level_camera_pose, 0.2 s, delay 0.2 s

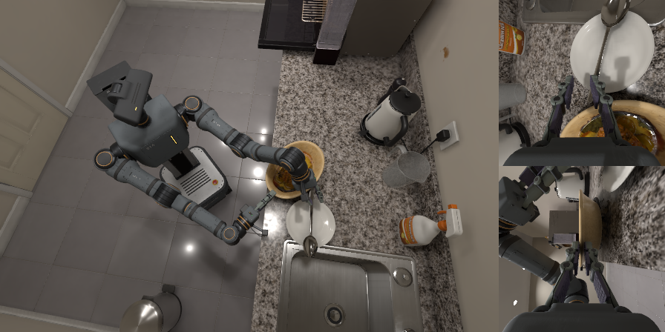R 46 923 239, 71 3 71, -2 100 -2, 8. L 209 877 209, 45 80 -40, -89 43 -15, 30. Camera 987, -5 93 37, 100 5 0
R512731310571503571498600498008 L552719302545580460411543485030

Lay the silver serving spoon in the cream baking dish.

R511731310571503571498600498000 L544727287558575468422563506030
